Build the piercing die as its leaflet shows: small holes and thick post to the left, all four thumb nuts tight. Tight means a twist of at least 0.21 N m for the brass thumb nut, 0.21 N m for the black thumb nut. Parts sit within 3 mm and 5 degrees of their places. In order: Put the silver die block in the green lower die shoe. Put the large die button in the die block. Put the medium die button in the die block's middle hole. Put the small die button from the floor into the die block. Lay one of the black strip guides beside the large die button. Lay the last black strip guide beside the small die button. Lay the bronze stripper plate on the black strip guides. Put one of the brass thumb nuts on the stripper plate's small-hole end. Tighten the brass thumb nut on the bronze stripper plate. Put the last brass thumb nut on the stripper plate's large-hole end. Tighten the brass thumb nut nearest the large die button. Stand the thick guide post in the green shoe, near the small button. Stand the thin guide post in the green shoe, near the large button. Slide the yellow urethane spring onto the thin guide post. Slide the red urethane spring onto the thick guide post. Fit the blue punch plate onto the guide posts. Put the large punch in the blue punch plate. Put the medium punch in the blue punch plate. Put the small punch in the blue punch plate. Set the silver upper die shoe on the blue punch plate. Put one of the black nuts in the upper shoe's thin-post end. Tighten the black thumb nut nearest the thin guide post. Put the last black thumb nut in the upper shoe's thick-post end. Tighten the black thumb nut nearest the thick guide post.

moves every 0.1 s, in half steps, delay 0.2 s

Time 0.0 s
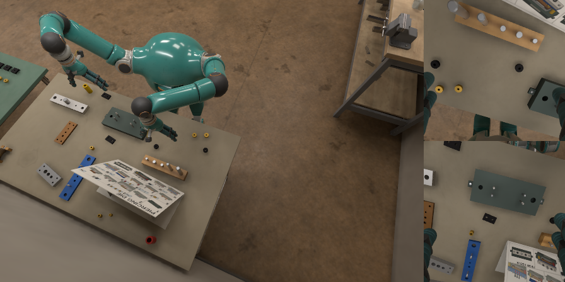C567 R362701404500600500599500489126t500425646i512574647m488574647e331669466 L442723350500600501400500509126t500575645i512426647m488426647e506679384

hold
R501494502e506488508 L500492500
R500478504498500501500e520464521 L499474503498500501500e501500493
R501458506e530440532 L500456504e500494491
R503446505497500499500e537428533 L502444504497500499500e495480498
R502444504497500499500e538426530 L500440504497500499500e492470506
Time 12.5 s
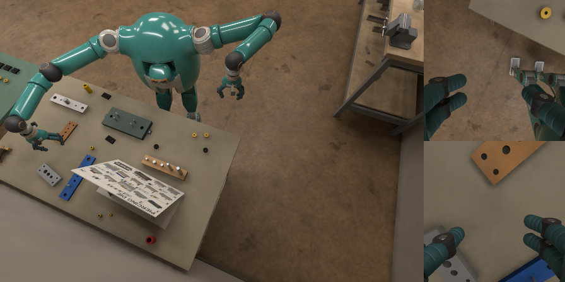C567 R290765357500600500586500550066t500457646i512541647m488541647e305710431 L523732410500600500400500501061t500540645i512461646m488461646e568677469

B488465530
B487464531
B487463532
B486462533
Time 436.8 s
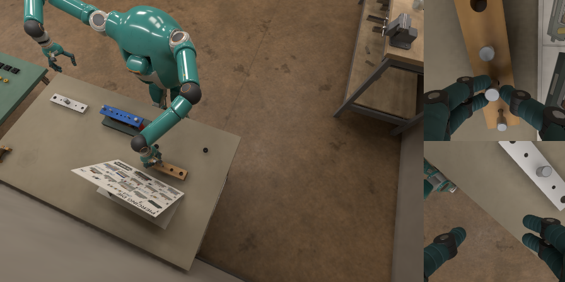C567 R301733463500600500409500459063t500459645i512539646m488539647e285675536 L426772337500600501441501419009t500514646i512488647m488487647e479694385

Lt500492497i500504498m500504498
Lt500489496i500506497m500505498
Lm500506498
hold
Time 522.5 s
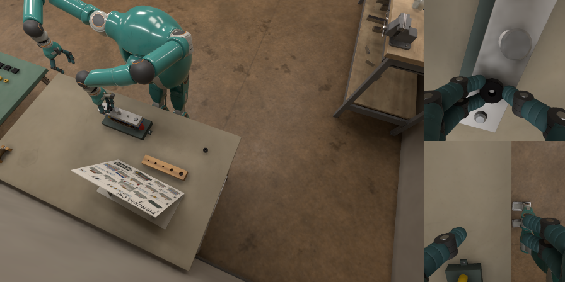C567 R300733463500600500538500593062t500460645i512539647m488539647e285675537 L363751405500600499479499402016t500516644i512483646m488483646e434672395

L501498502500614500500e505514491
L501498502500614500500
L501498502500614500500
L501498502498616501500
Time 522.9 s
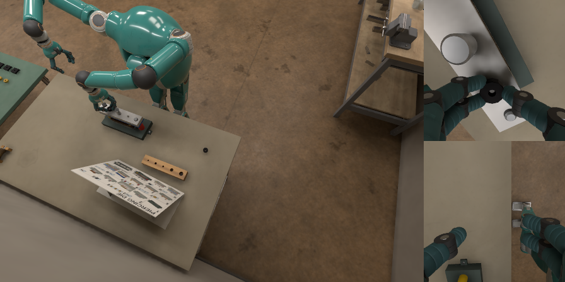C567 R300733463500600500538500593062t500460645i512539647m488539647e285675537 L362751405499600499412499452016t500516644i512483646m488484645e435677393

L501498502498616501500
L501498502500616500500
L503498501500610500500e503512497
L503498501500586500500
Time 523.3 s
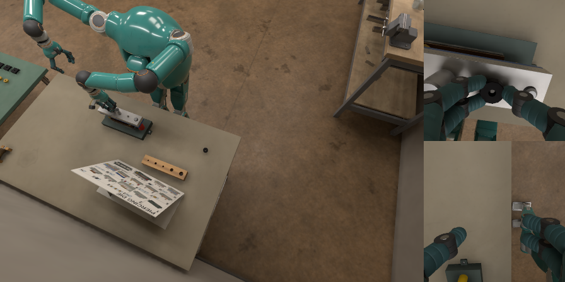C567 R300733463500600500538500593062t500460645i512539647m488539647e285675537 L362751405499600500407499536016t500516644i512483646m488484645e435682391

L500498500500562500500t500478489i500519492m500516493
L500496500500552500500t500479490m500516494
L500496500500550500500t500483493i500515495m500512496
L500498500500548500500i500515494
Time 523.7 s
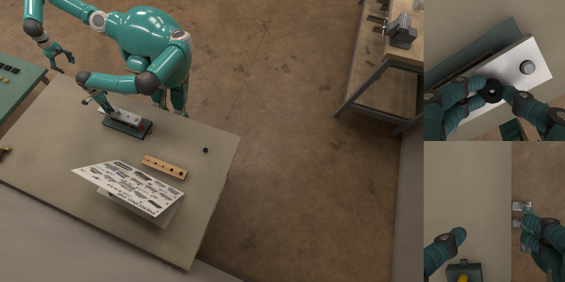C567 R300733463500600500538500593062t500460645i512539647m488539647e285675537 L362751406500600501449499586016t500516644i512483646m488484645e435684391

L502498499501548502500
L502498499501548502500t500480491i500518493m500515495
L500498500500548500500t500482492i500516494m500513495
L500498500499548498500
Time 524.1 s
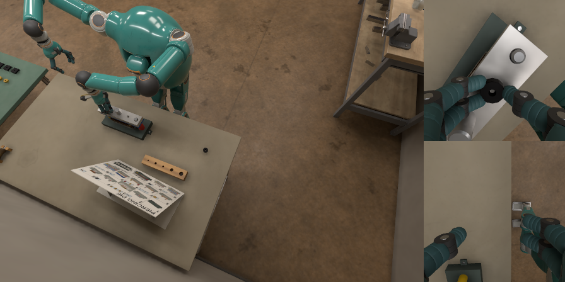C567 R300733463500600500538500593062t500460645i512539647m488539647e285675537 L363751406500600501479499598016t500517645i512483646m488483646e436686390

L500498500500550500500i500515494
L500498500500550500500t500479490i500517492m500514494
L500498500498548501500t500477488i500520491m500516493
L500498500498548501500t500474487i500522490m500518492
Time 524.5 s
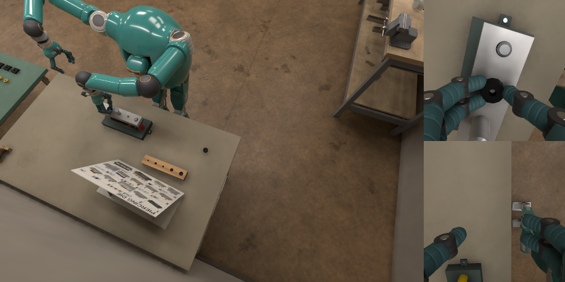C567 R300733463500600500538500593062t500460645i512539647m488539647e285675537 L363751406500600501521499598016t500517645i512483646m488484646e435688390

L500496500500548500500i500521491e500498500
L500496500500536500500
L500498500500524500500t500475487
L500500500500498500500
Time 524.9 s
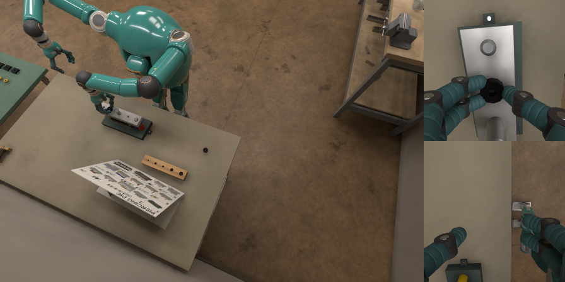C567 R300733463500600500538500593062t500460645i512539647m488539647e285675537 L363751406501600501554499584015t500516644i512484646m488484646e435688390

hold
hold
hold
hold
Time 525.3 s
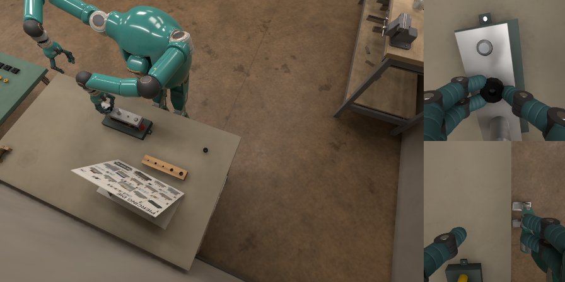C567 R300733463500600500538500593062t500460645i512539647m488539647e285675537 L363751406501600500557499582015t500516644i512483646m488484645e436688390

L498498501t500478490i500519492m500515494
L496498500500500500500t500491496i500508497m500506498
Lt500501500i500499500m500499500
L496498502500492500500t500502500i500498500m500498500
L496500502500452500500t500502500i500497500m500497500
L496500502500418500500t500502500i500497500m500497500
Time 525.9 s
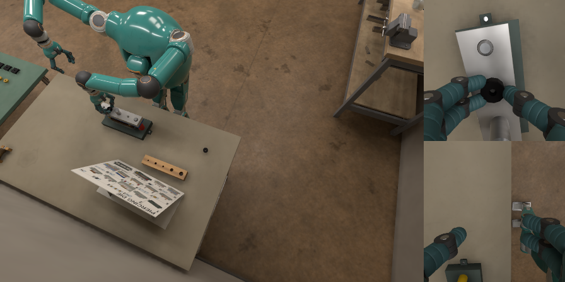C567 R300733463500600500538500593062t500460645i512539647m488539647e285675537 L363751405501600501557499582017t500518645i512483646m488484646e435688390

L498500501500440500500
L500500500500478500500t500500499
Li500499500
hold
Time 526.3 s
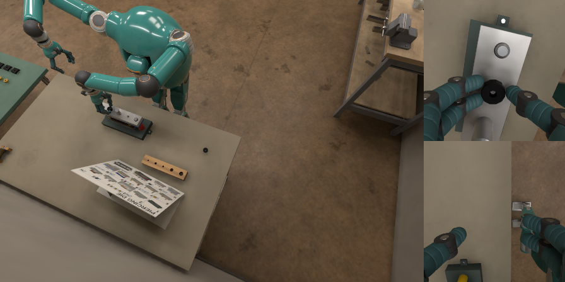C567 R300733463500600500538500593062t500460645i512539647m488539647e285675537 L362751406500600500519500598024t500521645i512480646m488480646e435687390

Lt500498501i500504500m500503501
L504502500
L506502500t500497501i500505500m500504500
L504502500500502500500t500502500i500505500m500500499
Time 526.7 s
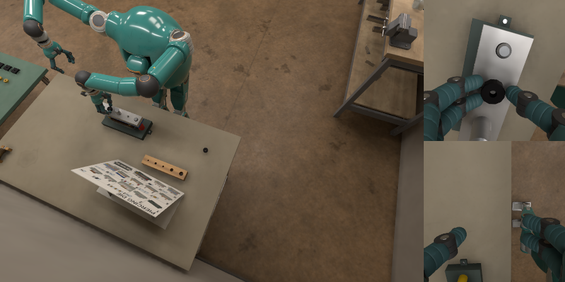C567 R300733463500600500538500593062t500460645i512539647m488539647e285675537 L362751406500600500518500598023t500521645i512480646m488480647e435687390

L502500499500504500500t500490496i500507497m500508497
L502500499500510500500t500480491i500515494m500516494
L503500501500516500500t500471486i500521491m500521492
L501500502500520500500t500473487i500521491
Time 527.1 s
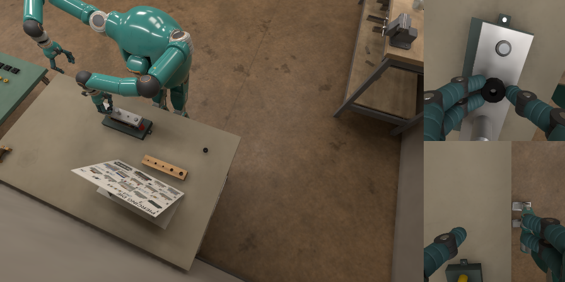C567 R300733463500600500538500593062t500460645i512539647m488539647e285675537 L363751405500600500519500598021t500520645i512483647m488482646e436687390

L500500500500520500500t500476488i500520491m500517493
L500500500500520500500t500483493i500516494m500512496
L500500500500522500500t500480491i500519493m500514495
L500498500500522500500t500478489i500521491m500516494
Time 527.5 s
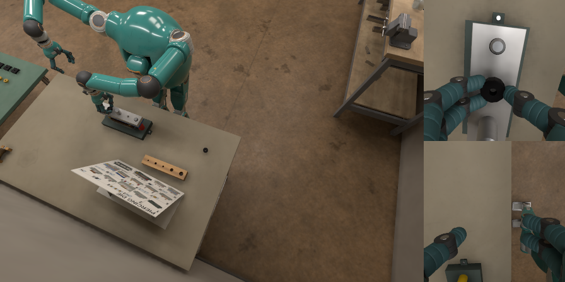C567 R300733463500600500538500593062t500460645i512539647m488539647e285675537 L363751405500600500534500594016t500517644i512482646m488485646e436688390

L500500500500522500500t500475488i500524490m500517493
L499500503500520500500t500475487
L499498503500520500500
L499500503500516500500i500524489
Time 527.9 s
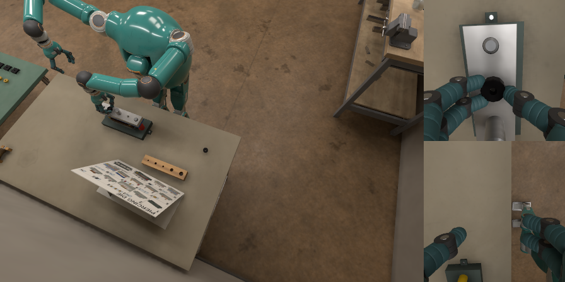C567 R300733463500600500538500593062t500460645i512539647m488539647e285675537 L363751405500600500549500587016t500517644i512482646m488487645e436688390

L498500501500512500500
L498498501500508500500
L498498501500508500500
L498498501500508500500
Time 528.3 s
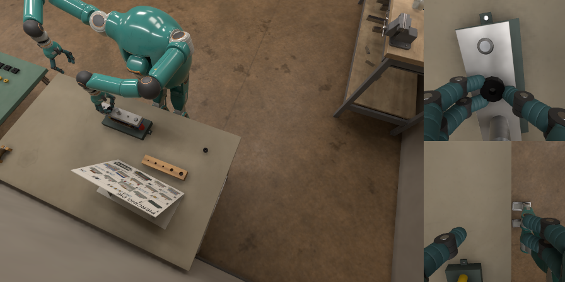C567 R300733463500600500538500593062t500460645i512539647m488539647e285675537 L363751405500600500557500582015t500517644i512482646m488487645e436689390

L499498503500508500500
L499500503500508500500
L498500501500508500500
L498498501502508499500t500476488i500525489m500514494
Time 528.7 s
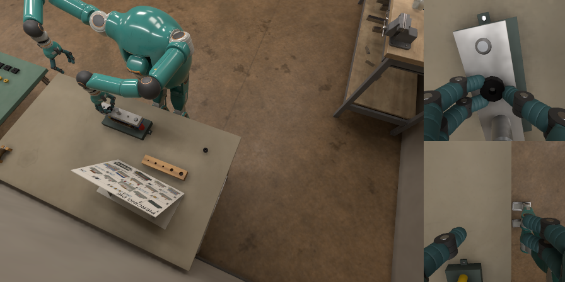C567 R300733463500600500538500593062t500460645i512539647m488539647e285675537 L364751405500600500561500579015t500517644i512482646m488487645e436689390

L500500500500500500500
hold
hold
hold
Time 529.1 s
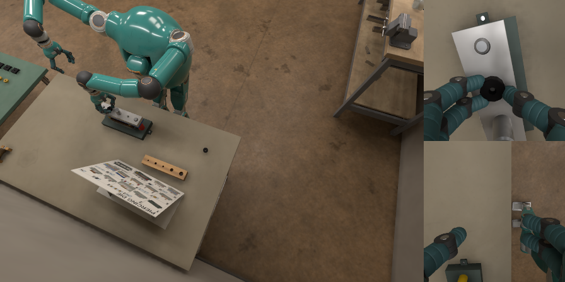C567 R300733463500600500538500593062t500460645i512539647m488539647e285675537 L364751405500600500562500578015t500517644i512482646m488487645e436689389

hold
Lt500478489i500523490m500512495
Lt500490496i500511496m500506498
Lt500501500i500500501m500499500
Lt500502500i500498500m500498500
Lt500503500i500498500m500497500
Li500498500
Li500499500
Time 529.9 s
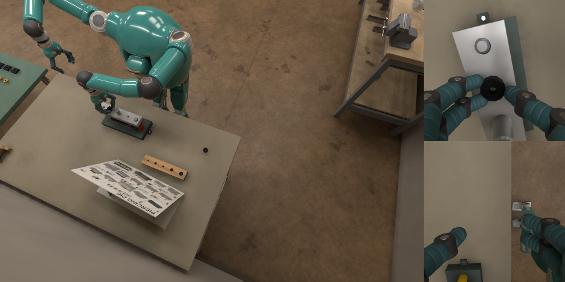C567 R300733463500600500538500593062t500460645i512539647m488539647e285675537 L364751405500600500562500578020t500520644i512479647m488485646e436689389

Lm500499500
Lt500499500
L500496500
L500490500
L500480500
L500472500
L500478500t500501500m500497500
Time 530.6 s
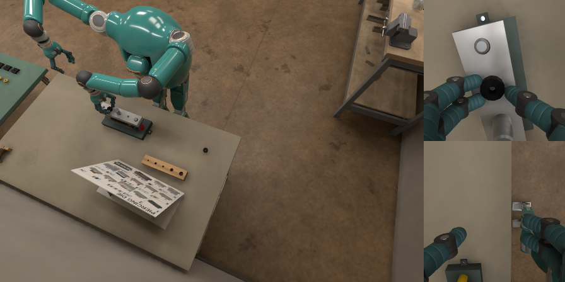C567 R300733463500600500538500593062t500460645i512539647m488539647e285675537 L364750405500600500562500578022t500520644i512478647m488483646e436689390

L500490500t500502501
Lt500503501m500496501
hold
Lt500503501i500499500m500497501
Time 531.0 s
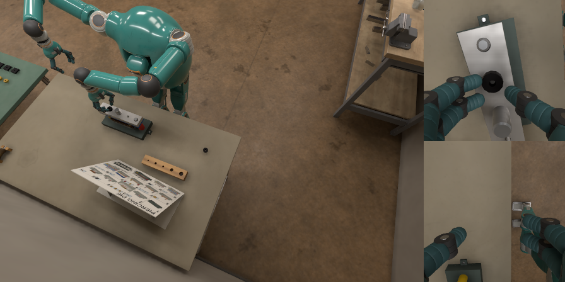C567 R300733463500600500538500593062t500460645i512539647m488539647e285675537 L364746405500600500562500578023t500520644i512478647m488481646e436686390

L502484499t500506500i500495499m500494500
L508464499i500495500
L530448490500494500500t500504500
L556442479500488500500
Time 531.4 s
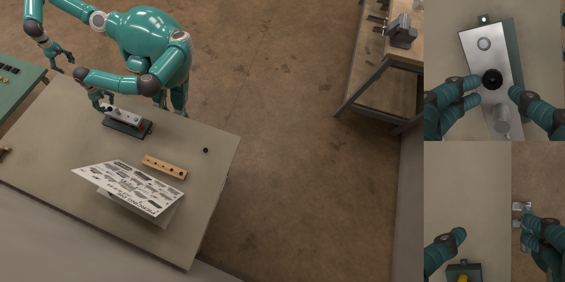C567 R300733463500600500538500593062t500460645i512539647m488539647e285675537 L364743405500600500562500578032t500525645i512476647m488476647e436686390

L578452470500484500500i500499500m500499500
L594472466502482499500
L597490462502482499500
L599502462502482499500e602496495
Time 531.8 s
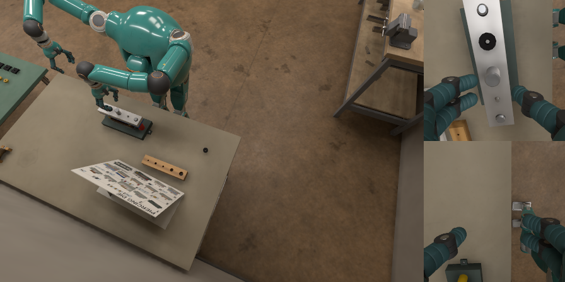C567 R300733463500600500538500593062t500460645i512539647m488539647e285675537 L377733400500600499555501584037t500528645i512473647m488473646e448680388

L599508462501480497500
L597514462499480498500
L596518465500482500500
L597522462500482500500
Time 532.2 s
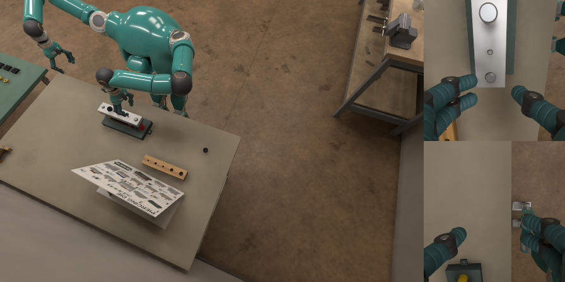C567 R300733463500600500538500593062t500460645i512539647m488539647e285675537 L399733392500600500542500591037t500528645i512473647m488473646e471680387

L595524463501480497500
L595526463501480497500e586506532
L593528464500482500500e585504539
L593530464500482500500e579508541
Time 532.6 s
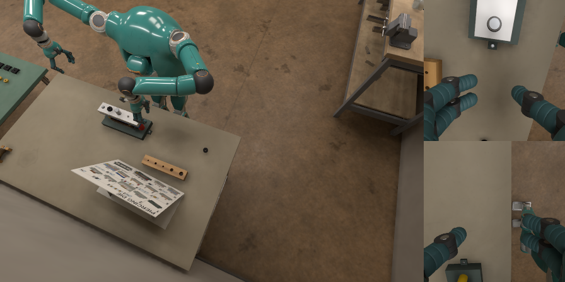C567 R300733463500600500538500593062t500460645i512539647m488539647e285675537 L421738384500600501528499596037t500528645i512473647m488473646e492683391

L595534463500482500500e569506543
L593536464500482500500
L591534465500482500500
L591536465500482500500
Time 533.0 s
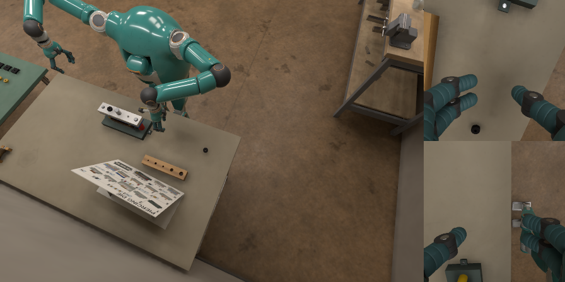C567 R300733463500600500538500593062t500460645i512539647m488539647e285675537 L442745376500600501515499599037t500528645i512473647m488473646e510684400

L591538465499482498500
L591540465499482498500
L590542465500482500500
L590544465500482500500
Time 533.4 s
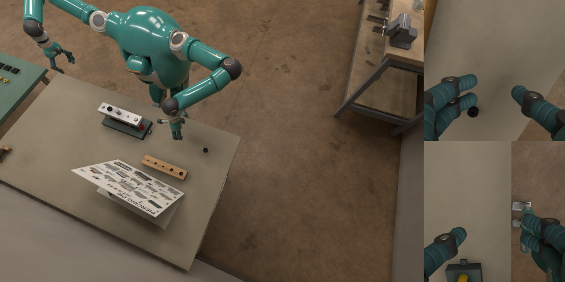C567 R300733463500600500538500593062t500460645i512539647m488539647e285675537 L462753369500600501501499600037t500528645i512473647m488473646e521685409

L588546466500482500500
L588550466500482500500
L570546471500486500500
L550542480497490499500
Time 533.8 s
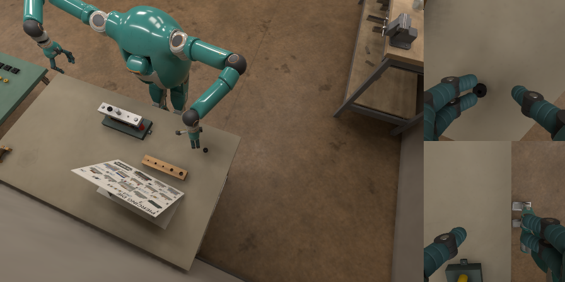C567 R300733463500600500538500593062t500460645i512539647m488539647e285675537 L481764361500600502487498599037t500528645i512473647m488473646e527686416

L528528489
L509510496
hold
hold
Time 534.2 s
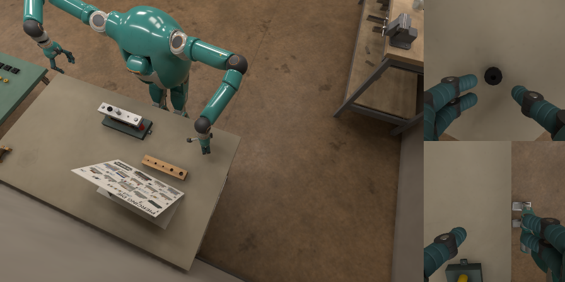C567 R300733463500600500538500593062t500460645i512539647m488539647e285675537 L491771357500600501481499598037t500528645i512473647m488473646e529688417

L500522500
L499544498499502498500
L497548499
L499538498500500500500e493510488
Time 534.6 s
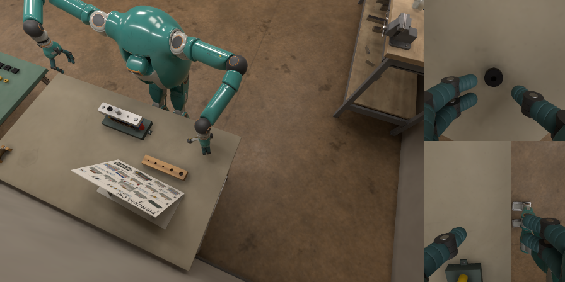C567 R300733463500600500538500593062t500460645i512539647m488539647e285675537 L491773357500600501481499598037t500528645i512473647m488473646e528689416

L500528500e494504492
L498518501
hold
L500502500
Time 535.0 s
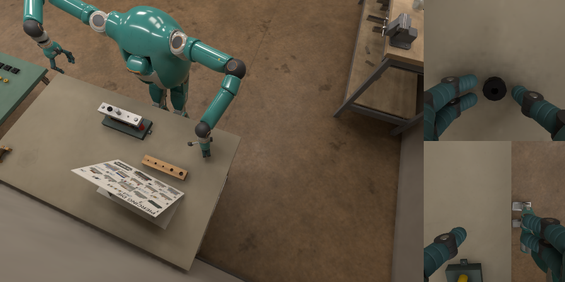C567 R300733463500600500538500593062t500460645i512539647m488539647e285675537 L491782357501600501482499598037t500528645i512473647m488473646e527691414

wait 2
Lt500496500i500504500m500504500
Lt500495500i500505500m500505500
Lt500495500i500505500
Lt500495500i500505500m500505500
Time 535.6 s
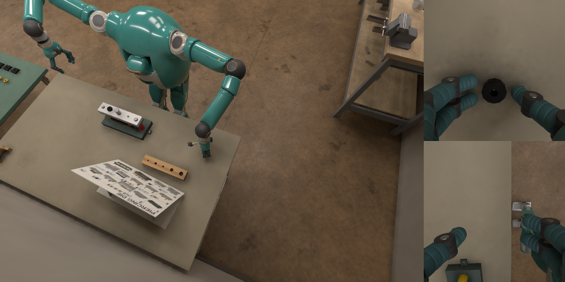C567 R300733463500600500538500593062t500460645i512539647m488539647e285675537 L491783357500600501482500598034t500526645i512475647m488475646e527692413

Lt500495500i500505500m500505500
Lt500495500i500505500m500505500
Lt500495500i500505500m500505500
Lt500499500i500501500m500501500
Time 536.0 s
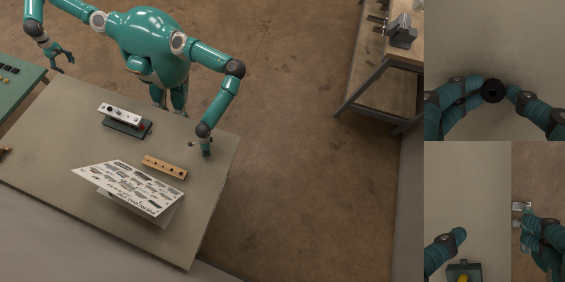C567 R300733463500600500538500593062t500460645i512539647m488539647e285675537 L491783357500600501482500598023t500520646i512480647m488480646e527692413

Lt500496499i500503499m500502499
Lt500493497i500505498m500505498
hold
Lt500492497i500506498m500506498
hold
Lt500493498
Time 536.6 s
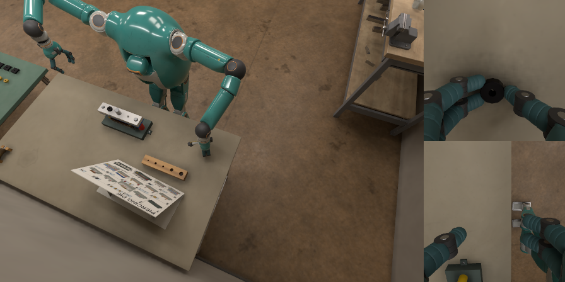C567 R300733463500600500538500593062t500460645i512539647m488539647e285675537 L491783357500600501482500598020t500519645i512482647m488482646e527692413

hold
hold
L500492500
L496482502500498500500
L485470506500488500500
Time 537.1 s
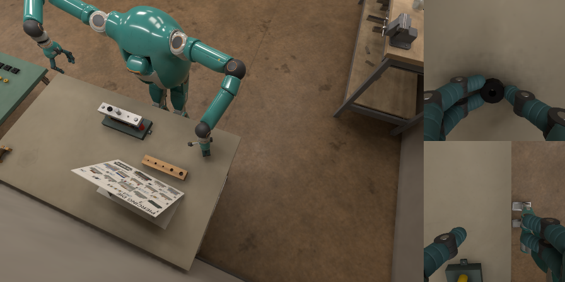C567 R300733463500600500538500593062t500460645i512539647m488539647e285675537 L491783357500600501482499598020t500519645i512482647m488482646e527692413

L470462512500472500500
L449454519500450500500
L430450524500432500500
L421450528501426502500
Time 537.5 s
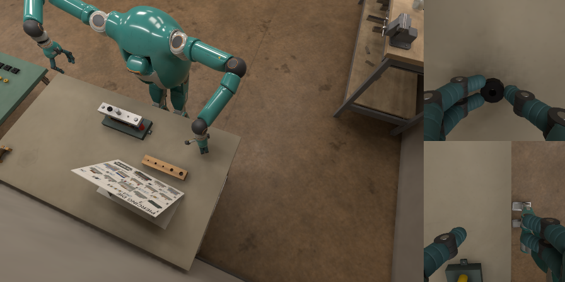C567 R300733463500600500538500593062t500460645i512539647m488539647e285675537 L486776359500600500467500594019t500519645i512483646m488482646e527690414

L422456530503424501500
L423460529503424501500i500501500m500507498
L423462527500424500500e474492474
L421462528500422500500e468492470
